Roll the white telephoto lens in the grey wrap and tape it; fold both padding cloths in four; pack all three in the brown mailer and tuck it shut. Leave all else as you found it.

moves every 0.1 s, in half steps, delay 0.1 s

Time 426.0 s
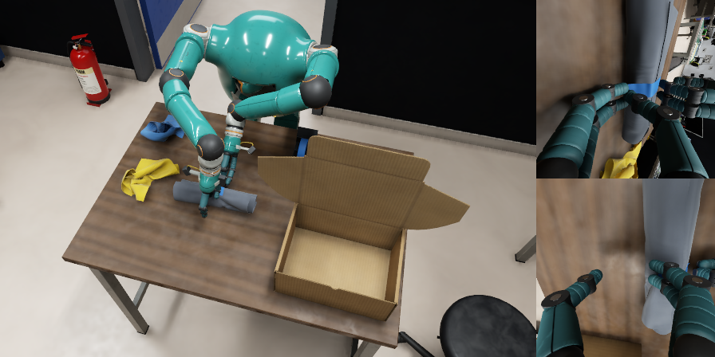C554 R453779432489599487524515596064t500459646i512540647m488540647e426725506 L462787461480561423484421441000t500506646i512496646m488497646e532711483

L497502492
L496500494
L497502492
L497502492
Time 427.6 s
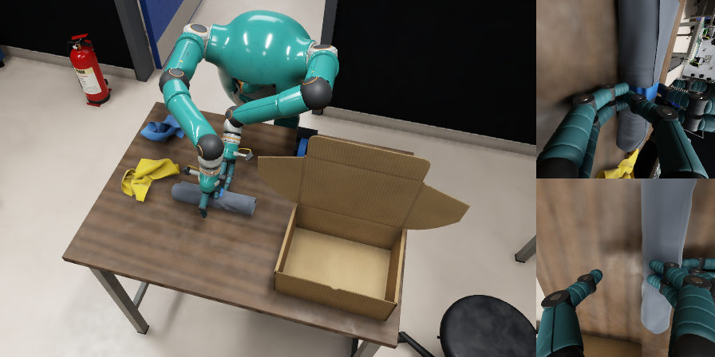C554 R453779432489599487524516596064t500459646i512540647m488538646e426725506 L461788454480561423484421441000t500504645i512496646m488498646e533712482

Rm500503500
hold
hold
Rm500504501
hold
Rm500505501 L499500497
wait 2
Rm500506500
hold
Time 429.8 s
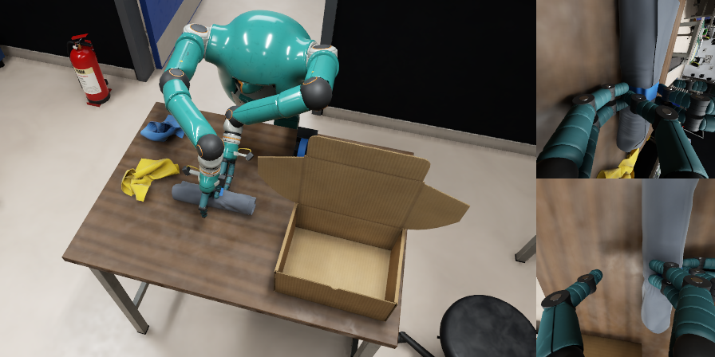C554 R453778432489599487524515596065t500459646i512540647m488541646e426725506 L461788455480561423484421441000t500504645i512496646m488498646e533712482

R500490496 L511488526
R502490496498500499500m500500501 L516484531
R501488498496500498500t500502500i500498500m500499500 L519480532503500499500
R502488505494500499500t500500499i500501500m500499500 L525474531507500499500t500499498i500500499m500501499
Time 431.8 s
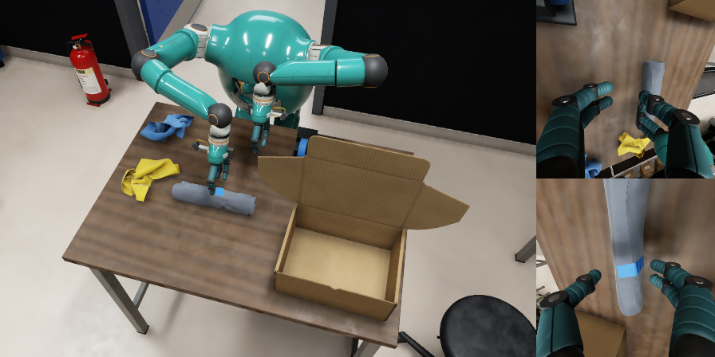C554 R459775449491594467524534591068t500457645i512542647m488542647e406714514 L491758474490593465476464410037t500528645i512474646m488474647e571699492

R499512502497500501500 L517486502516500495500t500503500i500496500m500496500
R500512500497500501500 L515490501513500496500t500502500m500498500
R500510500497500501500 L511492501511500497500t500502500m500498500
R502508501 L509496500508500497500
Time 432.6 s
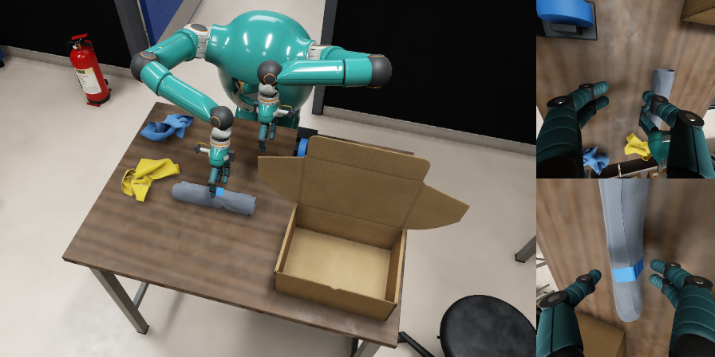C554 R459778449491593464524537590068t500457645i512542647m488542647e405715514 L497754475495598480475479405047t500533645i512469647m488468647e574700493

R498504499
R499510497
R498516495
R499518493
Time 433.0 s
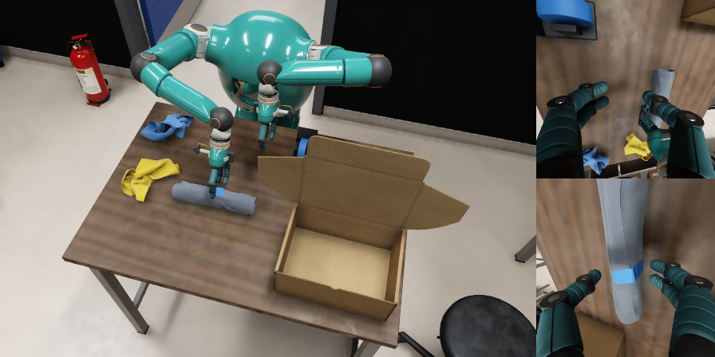C554 R459780448491593464524537590068t500457645i512542647m488542647e405716514 L496754475495598479475479405047t500533645i512469647m488468647e574700493

R497520492
R499522493t500501500i500499500
R499522493m500499500
R499520493
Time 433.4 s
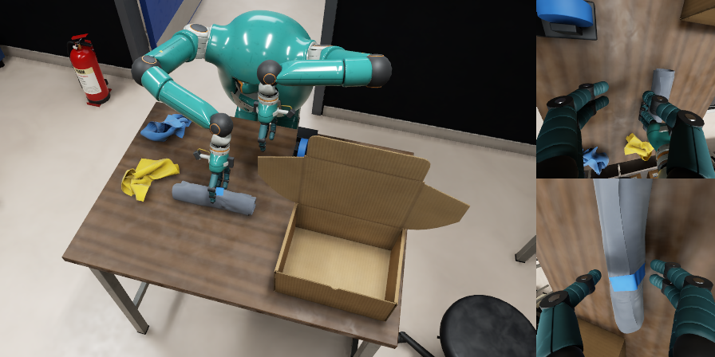C554 R458784447491593464524537590068t500457645i512542647m488542647e405718513 L496754475495598479475479405047t500533645i512469647m488468647e574700493

R498516495
R497512496
hold
R498502499
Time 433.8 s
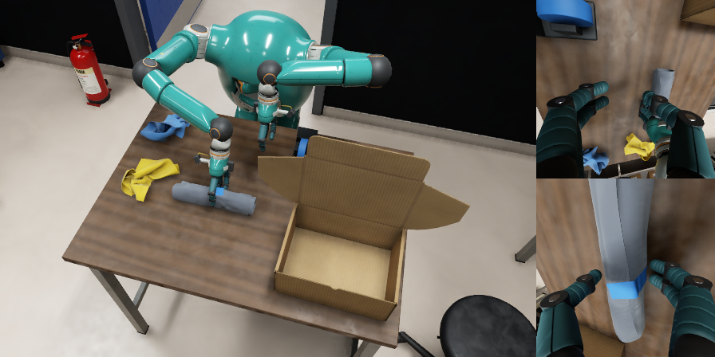C554 R458787446491593464524537590067t500457645i512541647m488541647e406720512 L496754475495598479475479405047t500533645i512469647m488468647e574700493

hold
R500500500
Rt500504500i500496500m500496500
Rt500512500i500488500m500488500
Rt500512500i500488500m500488500
Rt500512500i500488500m500488500
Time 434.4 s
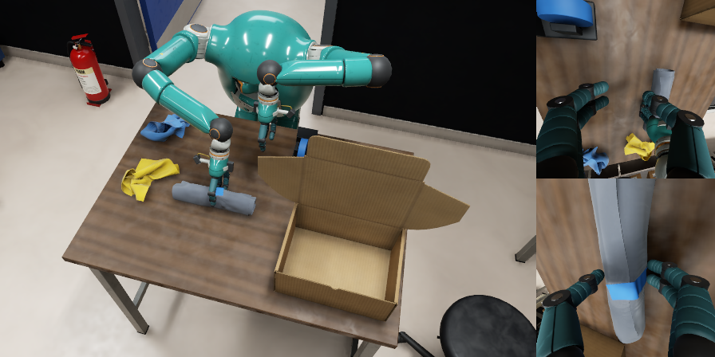C554 R458787446491593464524537590060t500461646i512538647m488538647e406721512 L496754475495598479475479405047t500533645i512469647m488468647e574700493

Rt500509500i500488500m500488500
Rt500508498i500495499m500494499
Rt500516496i500489497m500489497
Rt500523493i500484495m500484495
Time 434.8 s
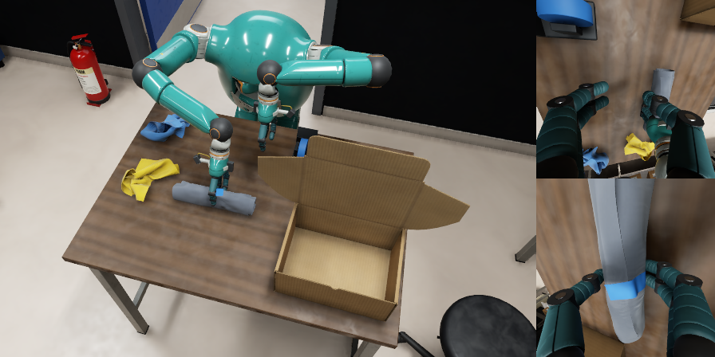C554 R458787446491593464524537590050t500465646i512532648m488532648e406720512 L496754475495598479475479405047t500533645i512469647m488468647e574700493

Rt500522494i500484496
hold
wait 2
R499494497t500507499i500494499m500494499
R498486495t500514497i500489498m500489498
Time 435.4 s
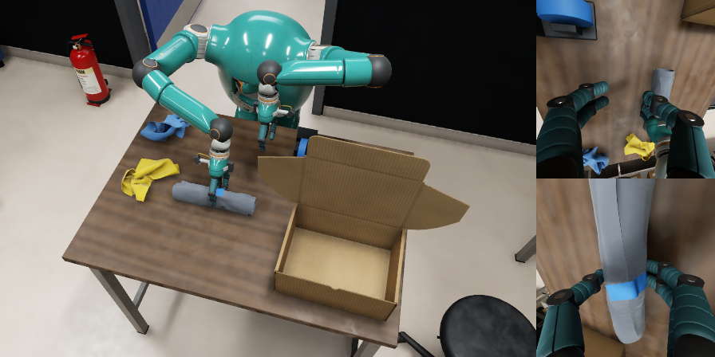C554 R458788446491593464524537590050t500465646i512532647m488532647e406721512 L496754475495598479475479405047t500533645i512469647m488468647e574700493

R498478490499500502500t500520494i500485496m500484496
R498476486497500501500
R497482480t500519495
R491488473497500501500
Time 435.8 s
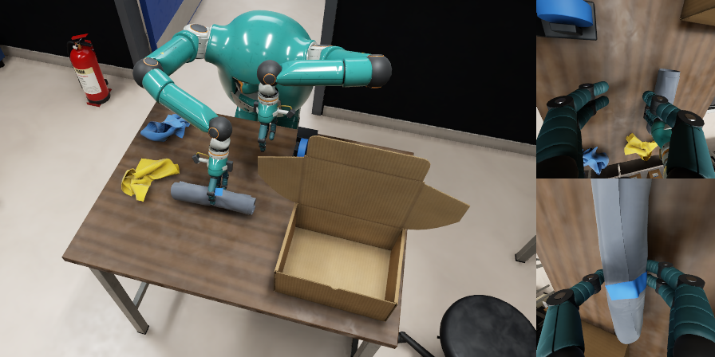C554 R457784443490593463523538589049t500466645i512533647m488533647e406720512 L497754475495598479475479405047t500533645i512469647m488468647e574700493

R491492461
R489494452497500501500
R485496445
R485496443496500500500
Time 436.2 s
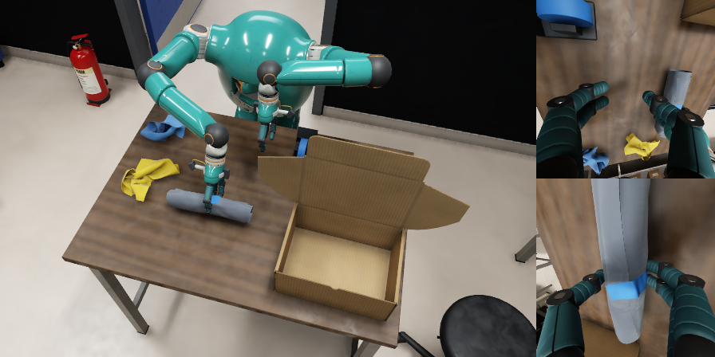C554 R455783434490592462523539589050t500466645i512533647m488533647e409721510 L496754475495598479475479405047t500533645i512469647m488468647e574700493

R485496441
R486496443
R489500452497500501500
R491502461
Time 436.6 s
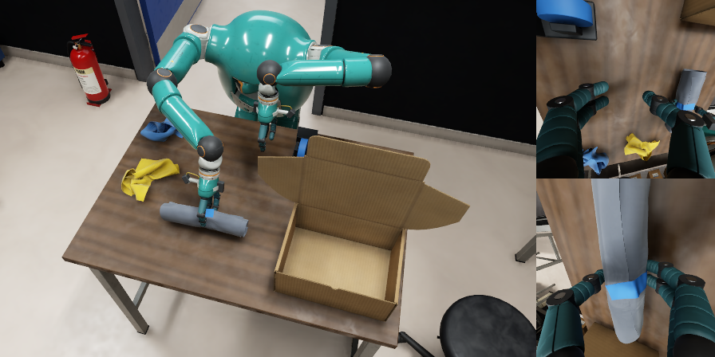C554 R452783421490592461523540589050t500466645i512533647m488533647e416726507 L496754475495598479475479405047t500533645i512469647m488468647e574700493

R492506471497498501500
R494512477497500501500
R495514484497500501500
R498508490
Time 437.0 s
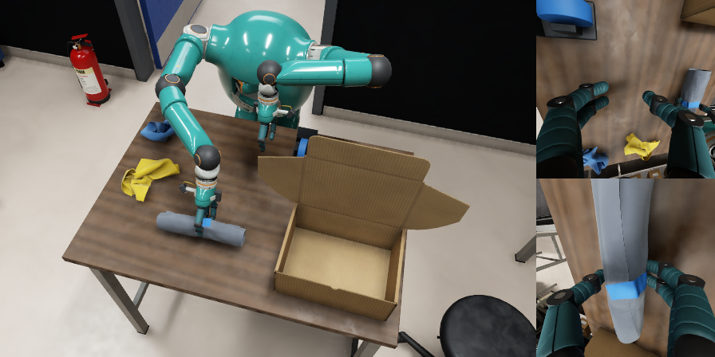C554 R450786415489591460523541588050t500466645i512533647m488533647e422730506 L496754475495598479475479405047t500533645i512469647m488468647e574700493

R498502495
hold
hold
hold
hold
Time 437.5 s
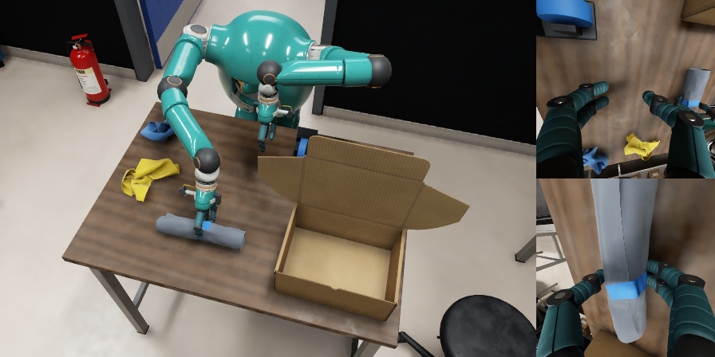C554 R450787414489591459523542588049t500466645i512533647m488533647e424731505 L496754475495598479475479405047t500533645i512469647m488468647e574700493

R500498500
R500500500
R502502501
R501502503
R501502503
R500504500
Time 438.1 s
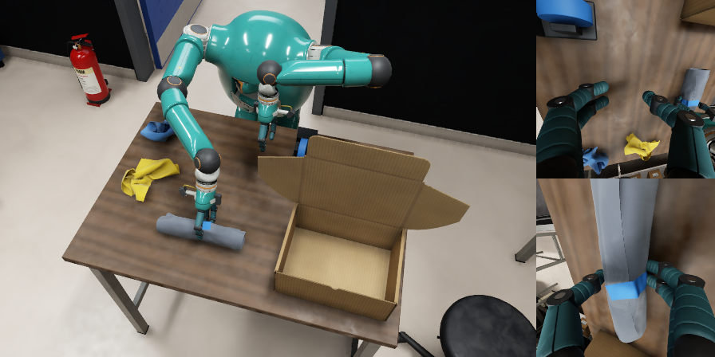C554 R450787414489591459523542588049t500466645i512532647m488533647e424732505 L496754475495598479475479405047t500533645i512469647m488468647e574700493

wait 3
Ri500485497
hold
hold
R500498500
hold
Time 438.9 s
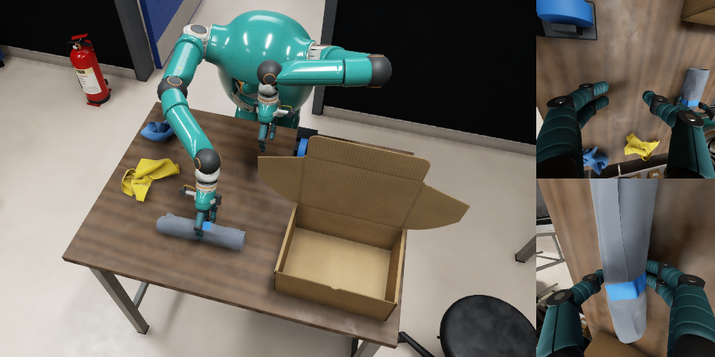C554 R450787414489591459523542588049t500466645i512532647m488532647e424732505 L496754475495598479475479405047t500533645i512469647m488468647e574700493

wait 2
R500502500t500518496i500486497m500486497
Rt500509498i500494499m500493498
Rt500497500i500505500m500504500
R500500500t500491500i500510500m500510500
Rt500490500i500511500m500511500
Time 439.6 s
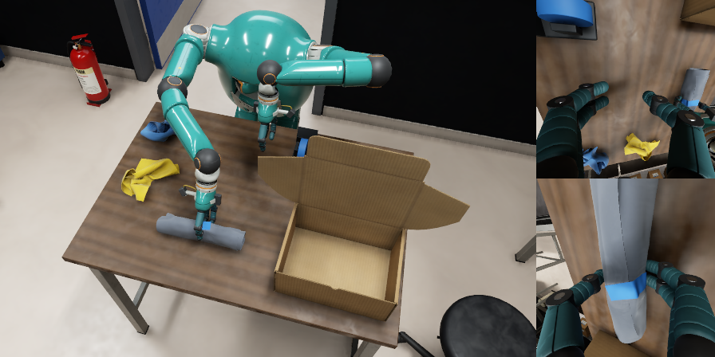C554 R450787414489591459523542588050t500465645i512533647m488533647e424732505 L496754475495598479475479405047t500533645i512469647m488468647e574700493

Ri500508500m500508500
Rt500497500i500503500m500503500
hold
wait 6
R503492504
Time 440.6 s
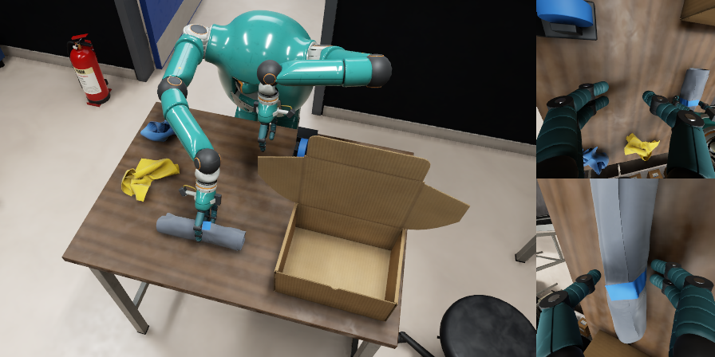C554 R450787414489591459523542588069t500456645i512543647m488543647e424732505 L496754475495598479475479405047t500533645i512469647m488468647e574700493

R503484508 L498500499503500499500
R504470513 L496500498
R502460517t500501500 L493502496
R503452524t500505500i500497500m500497500 L489502495503500499500
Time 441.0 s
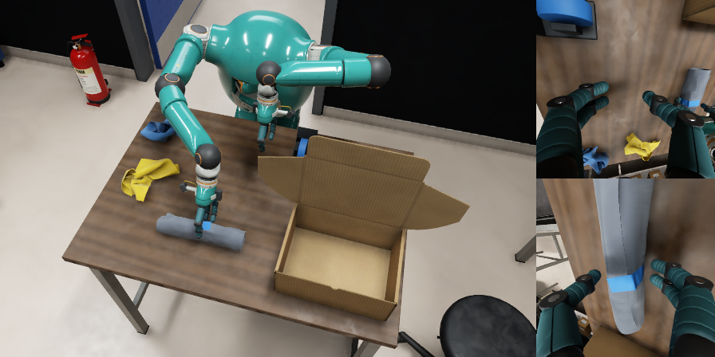C554 R450783416489591459523542588069t500456645i512543647m488543647e422729506 L496754475495598481475480405047t500533645i512469647m488468647e573700493

R499448533503500499500t500503500 L484502492
R488440545507500499500t500505500i500496500m500496500 L471502490504500500500
R474436559510500498500t500502500i500497500 L458504490505500498500
R463442567511500497500t500506500i500496500m500496500 L450504488505500498500
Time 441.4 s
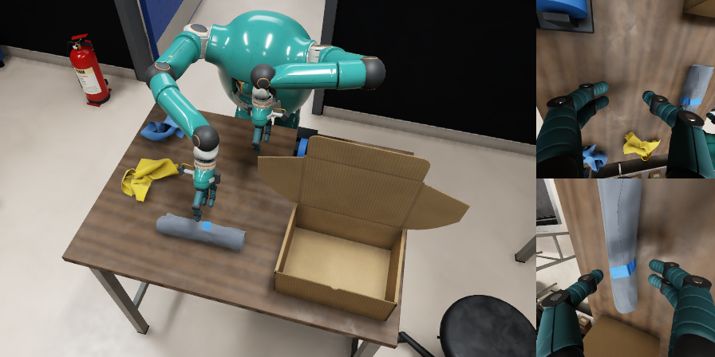C554 R449771425490592462523540589062t500460645i512540647m488540647e416721509 L491755473496599484475483405047t500533645i512469647m488468647e569700491

R458452568511500497500t500501500i500498500 L447504489505500498500
R460468569511500497500t500505499i500496499m500496499 L451504490
R460476569513500497500t500501500i500499500m500499500 L454504492503500499500
R457482570514500498500t500499500i500499500m500499500 L456502493
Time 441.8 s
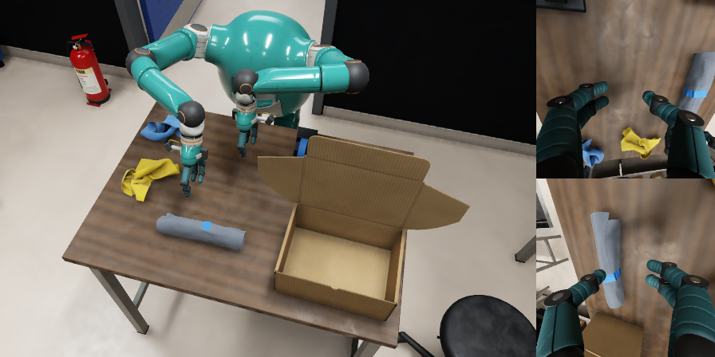C554 R442762438492594467523534591056t500463645i512537646m488536647e402714516 L482755471497599487475486404047t500533645i512469647m488468647e558701488

R457484570515500497500t500500501 L456502493502500501500
R454486571513500496500i500498500m500499500 L459502492502500501500
R451486574513500496500t500502500i500497500m500498500 L459502492503500499500
R448488575513502496500t500505499i500496500m500496500 L458502494503500499500e456498502
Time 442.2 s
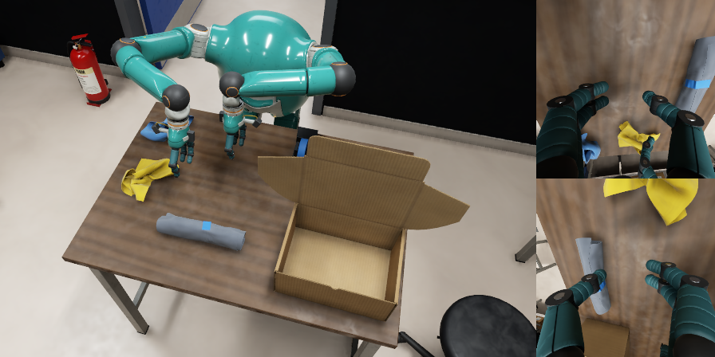C554 R431758455494597477524524594054t500464646i512535646m488536647e389711524 L471756469497599489475488404047t500533645i512469647m488468647e548701486

R446492574513500497500t500502500i500498500m500497500e450488553 L459502497
R449494568513500497500t500505499i500497499m500497499e456492550 L465502498502500501500
R455494560513500497500t500501500i500499500m500499500 L470502498
R461498550510500498500t500499500 L474502498503500499500
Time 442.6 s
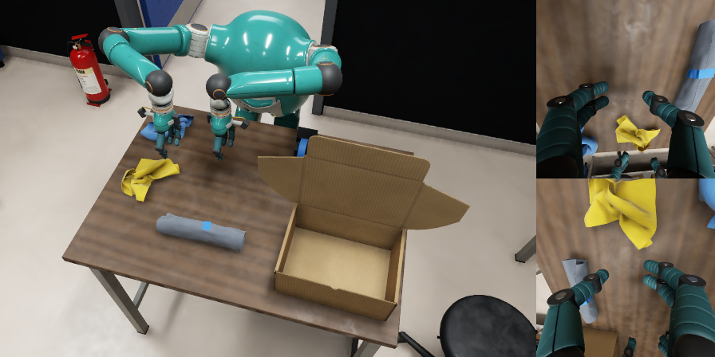C554 R421757469496599485525516596048t500468645i512533646m488533647e378709536 L464756468498600490475490404047t500533645i512469647m488468647e539702486

R468498540507500499500 L480500499
R475500532507500499500 L487500500
R482500522 L491500500
R492500512503500499500 L494500499
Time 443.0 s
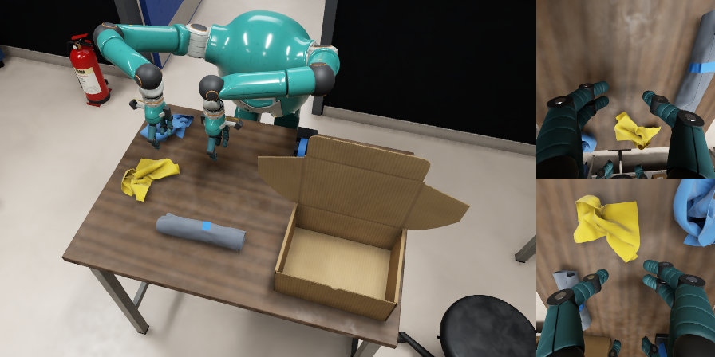C554 R413756479497600491525509596048t500467645i512532646m488532647e372710543 L459757468498600492475491404047t500533645i512469647m488468647e534702487

hold
hold
hold
B500498500
B500493500
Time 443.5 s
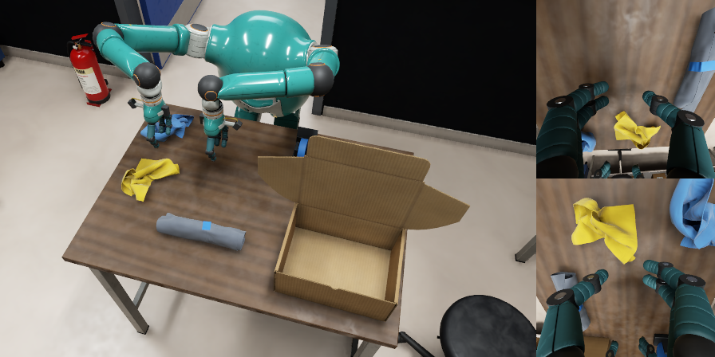C554 R413756480498600492525509596048t500467645i512532646m488532647e371711544 L459757468498600492475491404047t500533645i512469647m488468647e533703487

B501486500
B502479500
B502473500
B502469499
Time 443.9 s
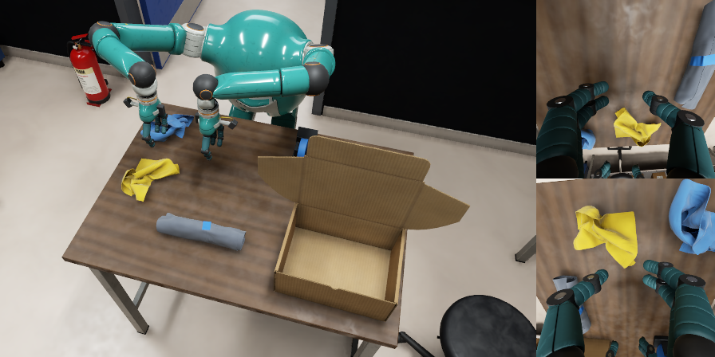C554 R408756481497600492525509596048t500467645i512532646m488532647e365711545 L454756469498600492475491404047t500533645i512469647m488468647e528703488

B502467499
B502467500
B502469500
B501473500
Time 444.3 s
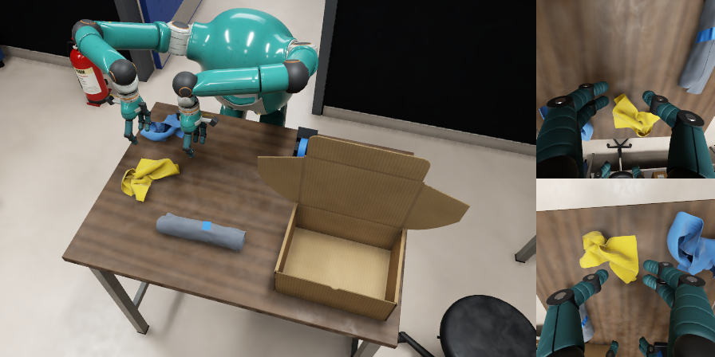C554 R393756484498600492525509596048t500467645i512532646m488532647e352711548 L439757472498600492475491404047t500533645i512469647m488468647e514703490

B501479500
B501485500
hold
hold
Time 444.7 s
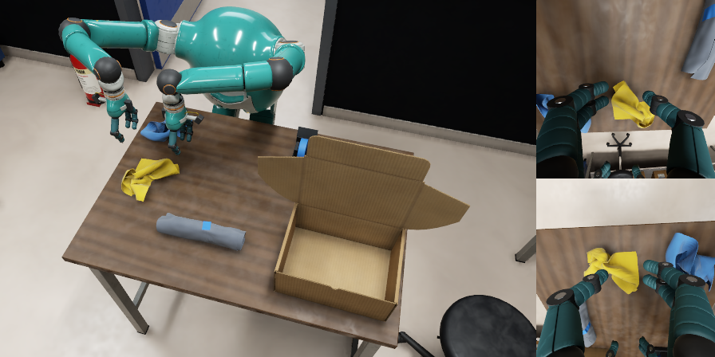C554 R384756486498600492525509596048t500467645i512532646m488532647e342711550 L430756474498600492475491404047t500533645i512469647m488468647e504703492

L504500500
hold
hold
hold
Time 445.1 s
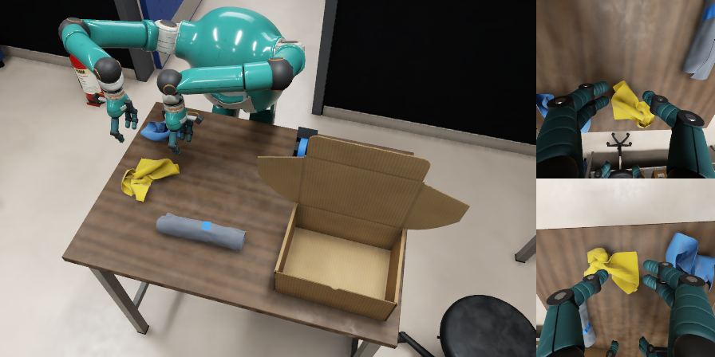C554 R384756486498600492525509596048t500467645i512532646m488532647e342711550 L430757474498600492475491404047t500533645i512469647m488468647e504703492

hold
hold
R502510496
R505522494503500499500
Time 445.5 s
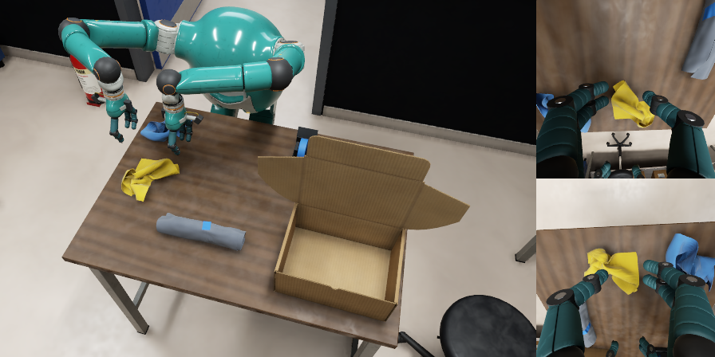C554 R384756486498600492525509596048t500467645i512532646m488532647e342711550 L430757474498600492475491404047t500533645i512469647m488468647e504703492

R507536490505500498500
R509546487505500498500
R512558486505500498500
R513568484507500499500
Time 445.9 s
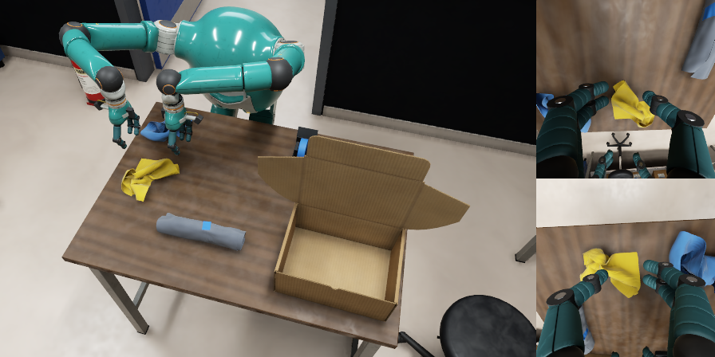C554 R385762484498600494525506597048t500467645i512532646m488532647e343713547 L430757474498600492475491404047t500533645i512469647m488468647e504703492

R513574484508500497500
R512574486506500496500
R508564488505500498500
R505552491e508514484
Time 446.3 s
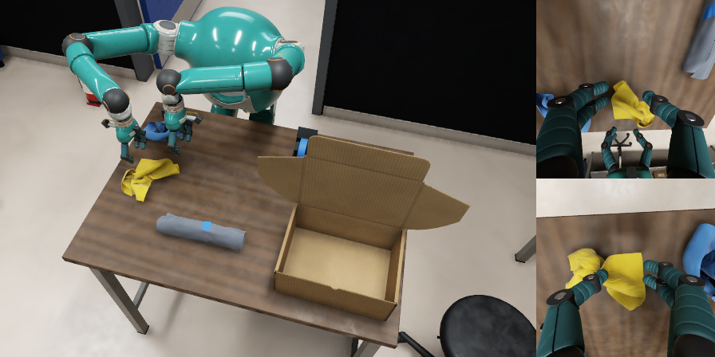C554 R388777481500600500525500597048t500467645i512532646m488532647e345720541 L430757474498600492475491404047t500533645i512469647m488468647e504703492

R503538495503500499500
R504528497
R503516499
hold
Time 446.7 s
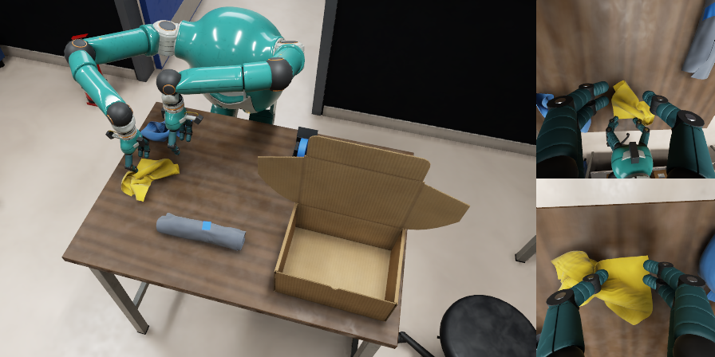C554 R389788479500600503525497597048t500467645i512532646m488532647e346723538 L430757474498600492475491404047t500533645i512469647m488468647e504703492

hold
R500500500
R500506500
R501514498
R501518498
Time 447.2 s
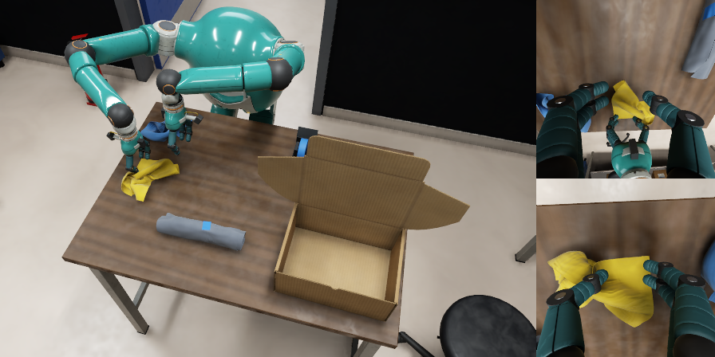C554 R389789479501600503525497597048t500467645i512532646m488532647e346723538 L430757474498600492475491404047t500533645i512469647m488468647e504703492

R501518498
R501518498
R500518500
hold
